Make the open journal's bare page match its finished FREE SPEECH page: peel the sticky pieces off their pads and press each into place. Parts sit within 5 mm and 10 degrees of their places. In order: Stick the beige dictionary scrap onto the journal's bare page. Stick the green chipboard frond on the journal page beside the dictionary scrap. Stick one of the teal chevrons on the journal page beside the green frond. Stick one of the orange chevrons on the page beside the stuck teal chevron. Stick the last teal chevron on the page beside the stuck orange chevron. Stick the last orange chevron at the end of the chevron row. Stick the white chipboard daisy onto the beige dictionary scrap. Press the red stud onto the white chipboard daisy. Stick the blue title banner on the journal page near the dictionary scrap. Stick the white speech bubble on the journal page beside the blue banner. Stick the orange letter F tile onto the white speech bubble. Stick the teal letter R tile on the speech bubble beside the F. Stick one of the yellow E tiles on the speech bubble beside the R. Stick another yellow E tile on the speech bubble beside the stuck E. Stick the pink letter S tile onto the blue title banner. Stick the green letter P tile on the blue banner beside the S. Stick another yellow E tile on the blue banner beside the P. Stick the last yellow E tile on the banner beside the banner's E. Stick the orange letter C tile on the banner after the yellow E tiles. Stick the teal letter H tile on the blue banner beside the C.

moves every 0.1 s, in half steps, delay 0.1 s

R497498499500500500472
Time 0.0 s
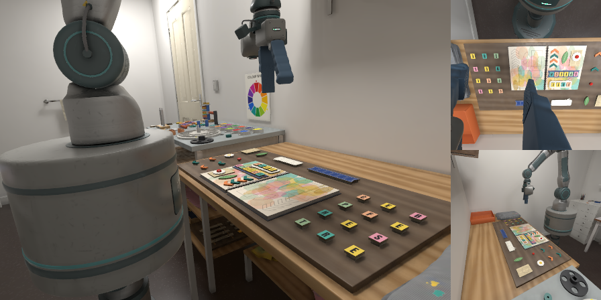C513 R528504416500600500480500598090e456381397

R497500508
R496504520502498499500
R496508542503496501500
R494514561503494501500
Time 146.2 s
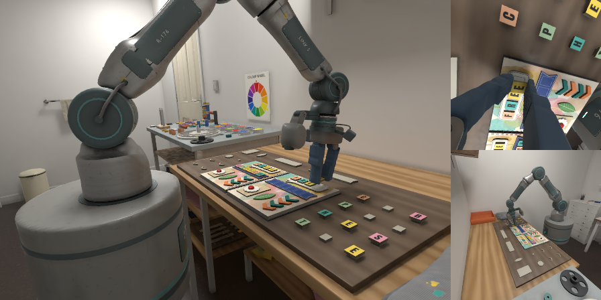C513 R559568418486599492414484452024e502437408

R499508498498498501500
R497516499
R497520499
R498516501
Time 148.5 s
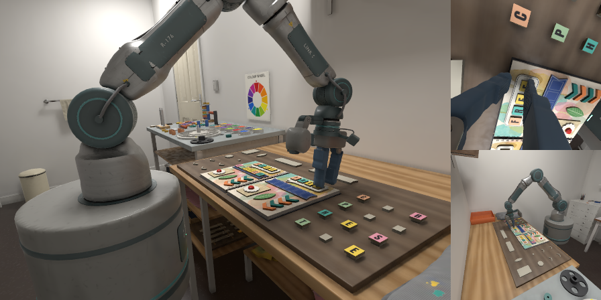C513 R562572420486599491414483452028e506442410

hold
R497492499
R498468496500500500503
R497456479
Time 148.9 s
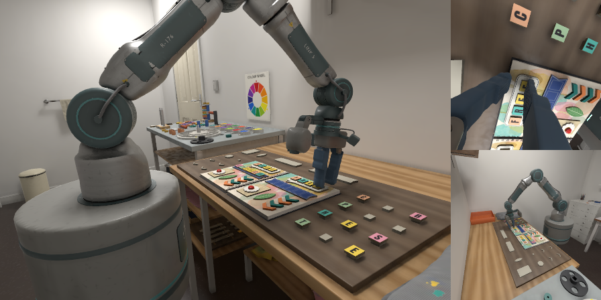C513 R562572420485598491414483452028e506442410

R497460457500500500500
R499476429499500503500
R504486411497500504500
R504494398497500504500
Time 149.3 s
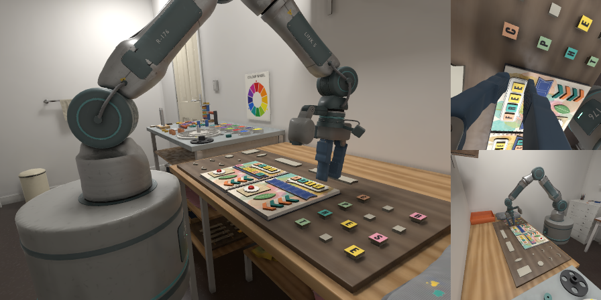C513 R562565413484598491414482451031e503438405

R503496396497500504500
R503500396497500504500
R503502396495500504500
R503506396495500504500
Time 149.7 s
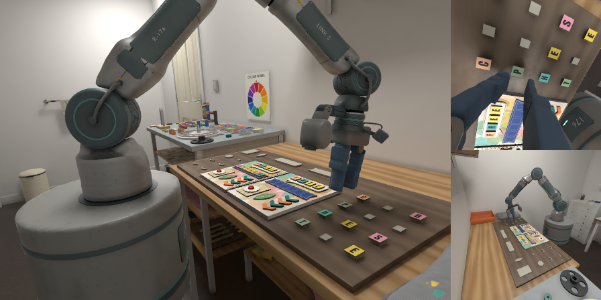C513 R563565392482598490415479452031e504438395

R504508398495500504500
R503510401495500504500
R503512405
R503512419496500502500
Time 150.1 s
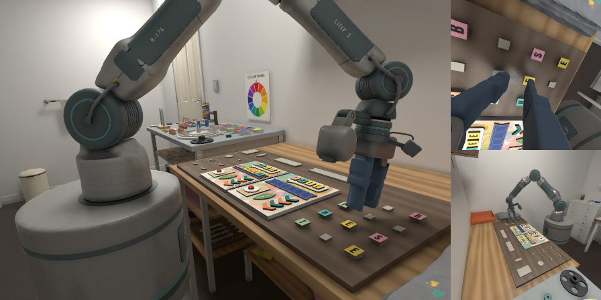C513 R564567371478597488416475452031e507441385

R501512437497500504500
R500510460497500504500
R498508479496500502500
R497502490
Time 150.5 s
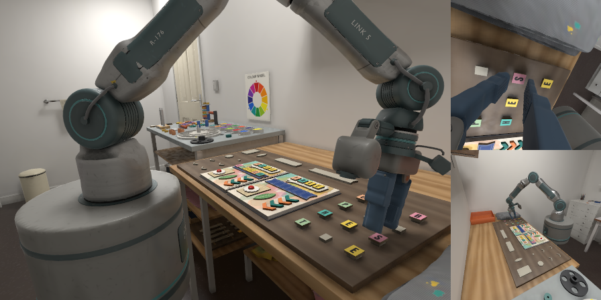C513 R565570356475596487416472453031e510445378

hold
hold
R499498503
hold
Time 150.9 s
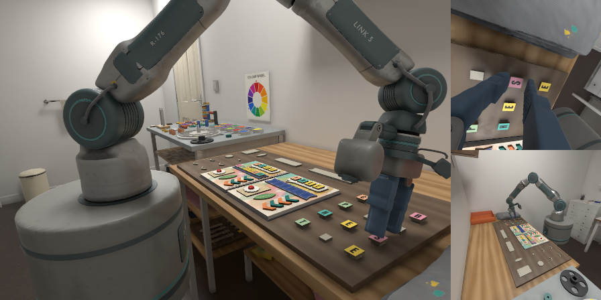C513 R565570355475596486416472453031e510445377

hold
R496508502
R496518502500502500500
R496522502
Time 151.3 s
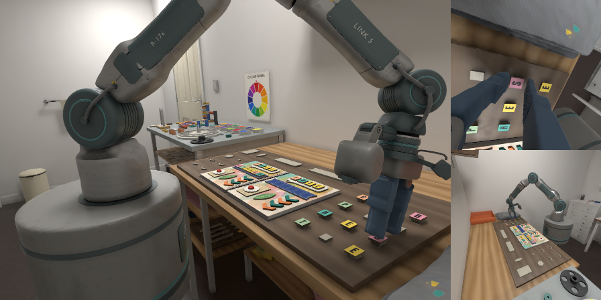C513 R564572355475596486416472453031e511446377

R499518503
hold
R499502503
R499498503
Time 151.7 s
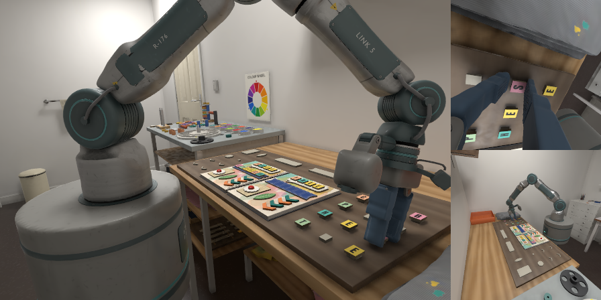C513 R565575356475596486416472454031e512448377

R499498503500500500489
hold
hold
hold
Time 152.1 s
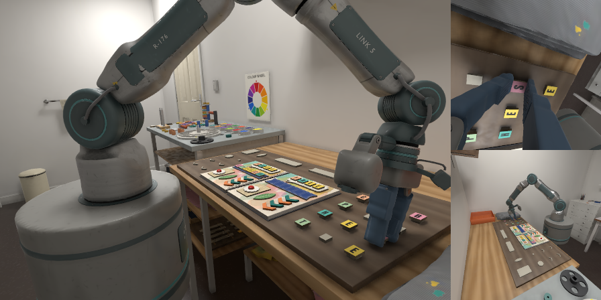C513 R565575356475596486416472454024e512448377

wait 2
R501496502
R502492504
R500484509
R494476514
R484470532501500497500
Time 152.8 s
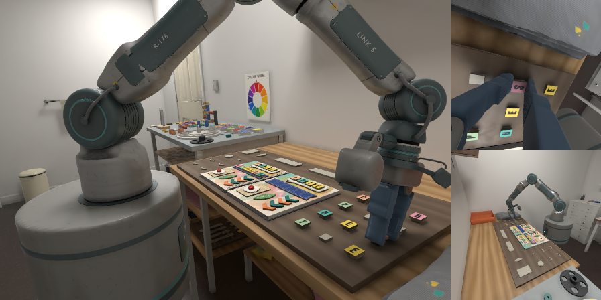C513 R565574357475596486416472454024e512448378

R474468552503500496500
R465468579
R456472597501500497500
R450480607503500496500
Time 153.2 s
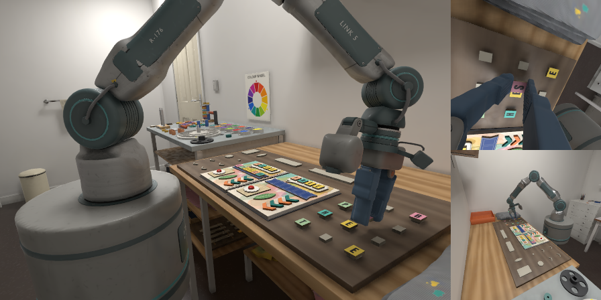C513 R561568366477597487416474453024e507441383

R450484607503500496500
R450488607504500498500
R451492609504500498500
R451494609503500496500
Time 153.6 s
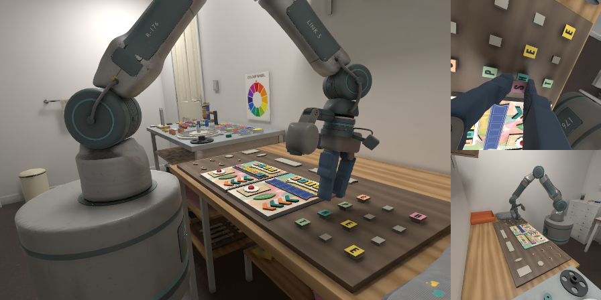C513 R551565388480597488415476453024e499433394

R450496607503500496500
R450498607505500497500
R450502607505500497500
R451504606
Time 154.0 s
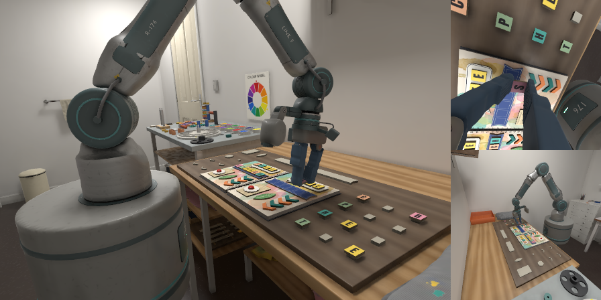C513 R542565410482598489415479452024e493429404

R454508602503500496500
R462510587
R468510567504500498500
R479508544504500498500
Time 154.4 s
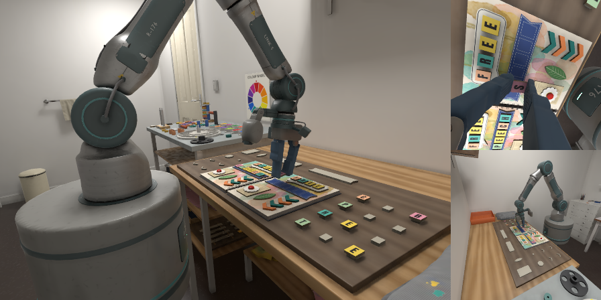C513 R533566431485598490414482452024e489428415

R488506526504502498500
hold
R498500501
R499498498
